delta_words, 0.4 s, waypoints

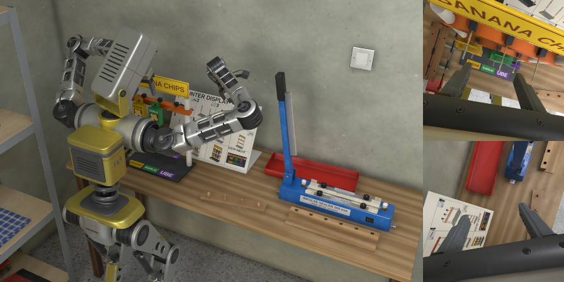R 123 943 1699, 50 87 2, 3 0 -100, 79. L -272 914 1792, 14 94 32, 93 -2 -36, 69. Base. Camera 1294, 0 54 84, 100 0 0

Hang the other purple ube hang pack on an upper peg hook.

R right 0 L left 20 up 83 away 104 tipnear 8 ccw 9 tipleft 3 open 3
